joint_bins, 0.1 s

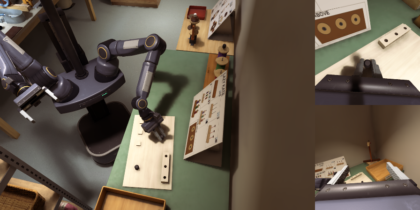R joints 2 -22 -6 135 115 25 42, 432 -220 399, 94 32 -7, 32 -94 -9, 110. L joints 25 59 41 97 61 -52 94, 634 195 40, 64 15 -75, 22 -97 0, 21. Torso joints 493. Camera 1125 -69 1089, -52 28 -81, 54 84 -6

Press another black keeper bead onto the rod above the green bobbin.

128 128 128 128 128 128 128 255 134 117 131 135 134 130 126 0 128
